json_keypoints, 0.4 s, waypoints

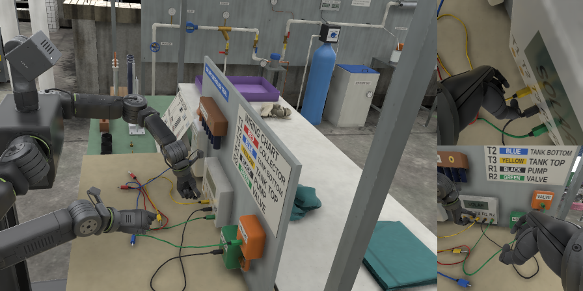R 373 -308 189, 29 60 -74, 96 -20 21, 15, tips 14 20 91, 14 59 91, 6 36 62, -8 34 55, -18 33 50. L 588 -88 86, 42 -65 -64, 2 -70 72, 17, tips 14 -19 91, 14 -60 91, 6 -36 62, -8 -34 53, -18 -33 50. Base. Camera 316 -1147 879, 26 85 -46, 96 -25 10
{"right": {"points": [338.3, -380.9, 278.7, 356.0, -304.9, 185.9, 389.7, -312.0, 193.1], "thumb": [14.4, 19.8, 90.7], "index": [14.1, 58.9, 91.4], "middle": [5.5, 36.2, 62.2], "ring": [-8.3, 34.2, 55.2], "little": [-18.1, 32.9, 50.3]}, "left": {"points": [537.8, -10.9, 162.8, 588.7, -101.2, 99.6, 588.0, -75.6, 73.2], "thumb": [14.5, -18.8, 90.9], "index": [13.9, -60.0, 91.2], "middle": [5.6, -36.2, 62.4], "ring": [-8.1, -34.2, 53.5], "little": [-17.7, -32.7, 49.6]}, "base": [0.0, 0.0, 0.000]}

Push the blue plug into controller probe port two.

{"right": {"points": [337.9, -380.3, 279.2, 355.8, -304.5, 186.2, 389.2, -311.6, 193.4], "thumb": [14.5, 19.5, 90.8], "index": [13.6, 59.4, 91.6], "middle": [5.6, 36.2, 61.5], "ring": [-8.3, 34.2, 55.3], "little": [-17.9, 32.9, 50.4]}, "left": {"points": [460.0, 2.7, 171.9, 493.7, -92.9, 105.3, 501.2, -67.5, 81.9], "thumb": [14.0, -19.1, 90.4], "index": [14.0, -59.2, 91.1], "middle": [5.6, -36.3, 62.5], "ring": [-8.1, -34.1, 54.2], "little": [-17.4, -32.8, 49.8]}}
